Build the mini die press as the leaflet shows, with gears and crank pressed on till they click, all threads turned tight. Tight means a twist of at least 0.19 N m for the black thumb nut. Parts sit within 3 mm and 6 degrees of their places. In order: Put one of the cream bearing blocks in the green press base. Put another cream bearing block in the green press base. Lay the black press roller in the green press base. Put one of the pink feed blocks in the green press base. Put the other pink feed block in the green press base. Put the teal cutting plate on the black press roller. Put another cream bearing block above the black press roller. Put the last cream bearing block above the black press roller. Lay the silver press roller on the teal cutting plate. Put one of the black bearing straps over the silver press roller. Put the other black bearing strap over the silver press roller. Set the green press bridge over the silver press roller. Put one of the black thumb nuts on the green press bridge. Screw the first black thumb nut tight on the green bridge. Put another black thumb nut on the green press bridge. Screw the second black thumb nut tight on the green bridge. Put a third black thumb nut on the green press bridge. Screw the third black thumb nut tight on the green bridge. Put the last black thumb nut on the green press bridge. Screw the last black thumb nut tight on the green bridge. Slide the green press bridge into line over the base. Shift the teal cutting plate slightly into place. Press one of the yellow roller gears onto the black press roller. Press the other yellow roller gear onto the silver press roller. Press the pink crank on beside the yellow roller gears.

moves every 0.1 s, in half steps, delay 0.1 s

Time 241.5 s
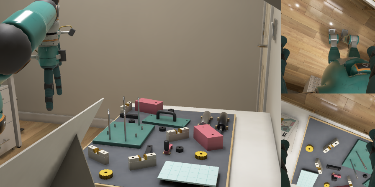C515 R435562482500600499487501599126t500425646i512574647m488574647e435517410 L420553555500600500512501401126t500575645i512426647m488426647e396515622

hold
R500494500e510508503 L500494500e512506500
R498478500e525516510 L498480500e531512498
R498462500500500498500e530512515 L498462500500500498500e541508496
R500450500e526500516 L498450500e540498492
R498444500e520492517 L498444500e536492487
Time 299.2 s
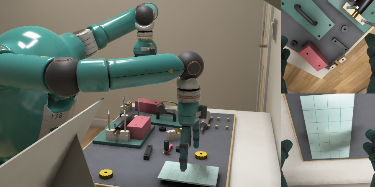C515 R527595457500600500531500595120t500431645i512568647m488567647e453540449 L502570573500600500402500480126t500575645i512427647m488427647e502514649

L506502550500536500500
L505504553500538500500
L505504553502538499500
L506502550500536500500
L506504550500536500500
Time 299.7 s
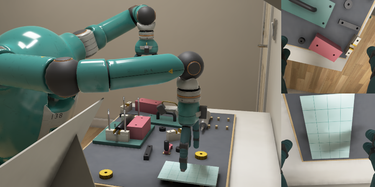C515 R527595457500600500531500595120t500431645i512568647m488567647e453540449 L503571586500600500401499514126t500575645i512427647m488427647e491516661

L506504550500538500500
L506506552500538500500
L506512552500536500500
L506530550500536500500
L505548544502532499500
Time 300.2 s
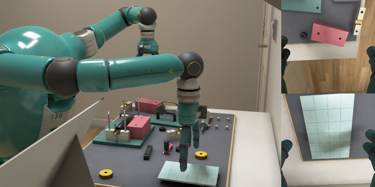C515 R527595457500600500531500595120t500431645i512568647m488567647e453540449 L505573599499600500410499544126t500575645i512427647m488427647e481517670

L504570529502520499500
L503584512500510500500
L502572504
L500550500
L498526501
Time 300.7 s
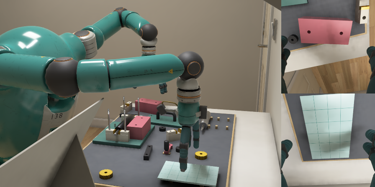C515 R527595457500600500531500595120t500431645i512568647m488567647e453540449 L506590605499600500419499558126t500575645i512427647m488427647e477518672

hold
hold
hold
L506520495502500499500
L509542491
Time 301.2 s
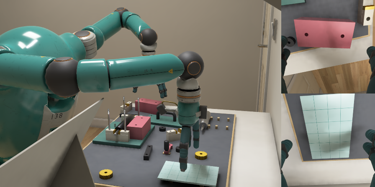C515 R527595457500600500531500595120t500431645i512568647m488567647e453540449 L505593605499600500418499558126t500575645i512427647m488427647e477518672

L506548493
L503538497
L500522500
hold
L500500500
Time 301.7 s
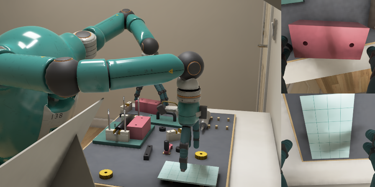C515 R527595457500600500531500595120t500431645i512568647m488567647e453540449 L507603604499600501418499558126t500575645i512427647m488427647e482520670

Lt500495500i500504500m500504500
Li500505500m500505500
L500500500t500495500
Lt500496500i500504500m500504500
Li500504500m500504500
Lt500497500i500504500m500504500
Lt500497500i500504500m500504500
Lt500497500i500504500m500504500
Lt500497500i500504500m500504500
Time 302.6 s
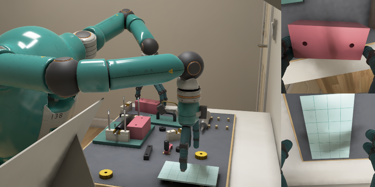C515 R527595457500600500531500595120t500431645i512568647m488567647e453540449 L507603604499600500418499558110t500565646i512438647m488438647e482520670

Lt500497500i500499500m500504500
Lt500496501i500503500
Lt500484503i500512502m500511502
Lt500472502i500521502m500520502
Lt500470501i500523502m500523502
Lt500469500i500524501m500525501
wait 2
L500474500i500525501
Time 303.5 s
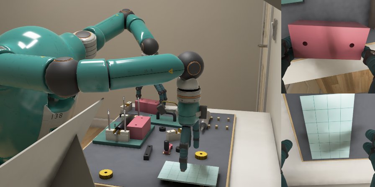C515 R527595457500600500531500595120t500431645i512568647m488567647e453540449 L507603604499600501418499558104t500561646i512440647m488440647e482520670

L500446500
L499418498
L499400498e479498512
L499390498
L497390497498498501500
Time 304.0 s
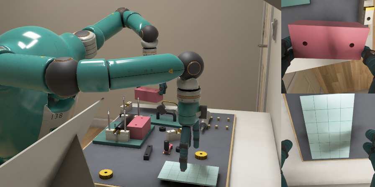C515 R527595457500600500531500595120t500431645i512568647m488567647e453540449 L507584604500600501418499558104t500561646i512440647m488440647e477518672

L492400488498490501500
L485416478500482500500
L480444465501472502500
L475472456501466502500
L472490454500462500500
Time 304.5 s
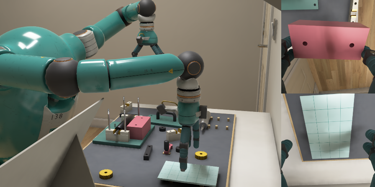C515 R527595457500600500531500595120t500431645i512568647m488567647e453540449 L504563600500600500412500547104t500561646i512440647m488440647e481517670

L470498454500462500500
L472500454500462500500
L472500454498462501500e534486464
L472500454498462501500e532482463
L473500455500462500500
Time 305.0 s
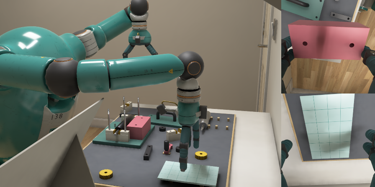C515 R527595457500600500531500595120t500431645i512568647m488567647e453540449 L496562586500600500401500510104t500561646i512440647m488440647e493513659

L473500455501462502500
L472498454498462501500
L472500454498462501500
L470500454500462500500
L472500454500462500500
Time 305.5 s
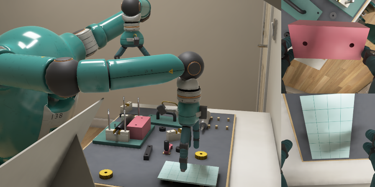C515 R527595457500600500531500595120t500431645i512568647m488567647e453540449 L488562574500600500403500475104t500561646i512440647m488440647e502509646

L473500455500462500500
L473500455498462501500e517478446
L470498454498462501500e514476445
L470498454500462500500e513474441
L473500455500462500500
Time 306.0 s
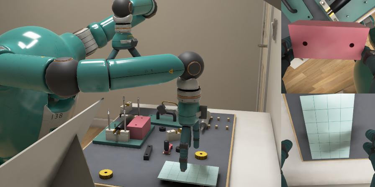C515 R527595457500600500531500595120t500431645i512568647m488567647e453540449 L480562562500600500417500444104t500561646i512440647m488440647e507504630

L472500454498460501500
L472500454498462501500
L473500455500462500500
L473500455500462500500
L472506454500462500500
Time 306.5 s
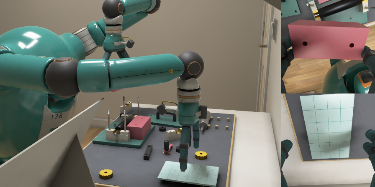C515 R527595457500600500531500595120t500431645i512568647m488567647e453540449 L474562551500600500440500420104t500561646i512440647m488440647e509499617

L473516455498462501500e493482442
L476542463498468501500e496492444
L482568471500476500500
L491588485500486500500
L498592496
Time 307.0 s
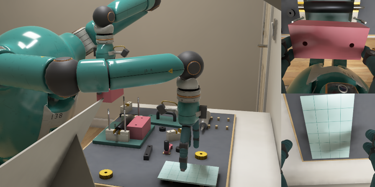C515 R527595457500600500531500595120t500431645i512568647m488567647e453540449 L467571540499600501467500406104t500561646i512440647m488440647e509497600

L501576502
L501552502e508522483
L500524500
L500506500
hold
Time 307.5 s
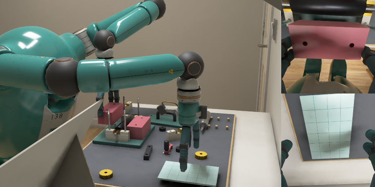C515 R527595457500600500531500595120t500431645i512568647m488567647e453540449 L467588540499600500469500405104t500561646i512440647m488440647e512505594

L500500500
L500502500
L498512501
L499522503
L500528504
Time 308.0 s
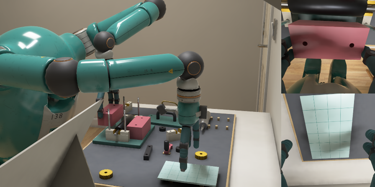C515 R527595457500600500531500595120t500431645i512568647m488567647e453540449 L466591540499600500469500405104t500561646i512440647m488440647e513507593

L502528504
L501524502
L498518501
L498514501
L500512500
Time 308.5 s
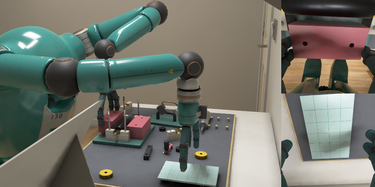C515 R527595457500600500531500595120t500431645i512568647m488567647e453540449 L466597541499600500469500405104t500561646i512440647m488440647e514510592

L502508499
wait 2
Lt500471500m500526501
L500500500
L500506500
L500512500
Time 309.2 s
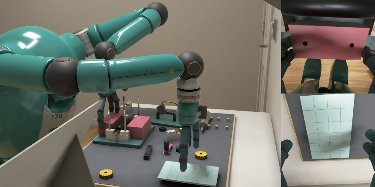C515 R527595457500600500531500595120t500431645i512568647m488567647e453540449 L466598541499600500469500405104t500561646i512440647m488440647e514512591

hold
L500502500
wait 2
Lt500485501i500513501m500513501
Lt500499500i500500501m500500501
Lt500501500i500498500m500498500
Lt500502500i500497500m500497500
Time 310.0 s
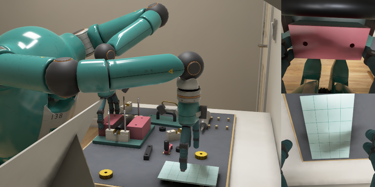C515 R527595457500600500531500595120t500431645i512568647m488567647e453540449 L466600541499600500469500405107t500563646i512439647m488439647e515512591

Lt500503500i500497500m500497500
Lt500507500i500493500m500493500
Li500495500m500495500
hold
Lt500501500
hold
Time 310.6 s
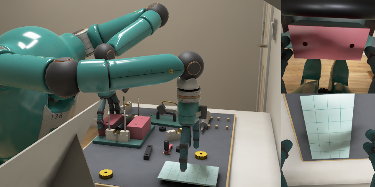C515 R527595457500600500531500595120t500431645i512568647m488567647e453540449 L466600541499600500469500405122t500571646i512431647m488432647e515512591

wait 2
L500474500
L500446500e487458519
L500426500e483452525
L497418499e482454528
L498412501e481456531
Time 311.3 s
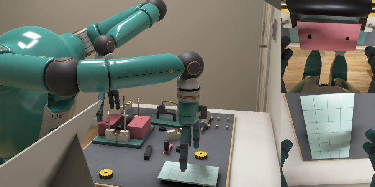C515 R527595457500600500531500595120t500431645i512568647m488567647e453540449 L466588541499600500469500405122t500571646i512431647m488432647e512503596

L504410498t500495500i500503500m500503500e482460533
L531422490500490500500t500487500i500511500m500511500e487472535
L559442484500478500500e494488534
L586470476500470500500t500491499i500510499m500510499e503504525
L601492471500466500500t500495499i500510499m500510499e509516514
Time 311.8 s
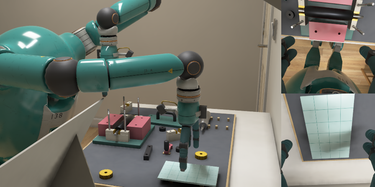C515 R527595457500600500531500595120t500431645i512568647m488567647e453540449 L475568538499600500479499402100t500559646i512442647m488442647e509498604

L609502469502462499500t500496500i500511500m500511500e511518504
L607506470502462499500t500495500i500512500m500512500e511520495
L607504468499464498500t500493500i500512500m500512500e508516490
L607506470499462498500t500492500i500512500m500512500e507514481
L607506470501462497500t500491500i500512500m500512500
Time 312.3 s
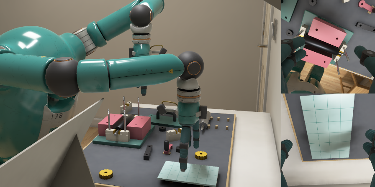C515 R527595457500600500531500595120t500431645i512568647m488567647e453540449 L503569530499600500513500401075t500550645i512458647m488459647e512503603

L601514471501464497500t500491500i500512500m500512500
L581544476499472498500t500491500i500510500m500510500
L556574483499480498500t500489500i500505500m500505500
L530596493t500488500i500504500m500504500
L510596498t500495500i500501500m500501500
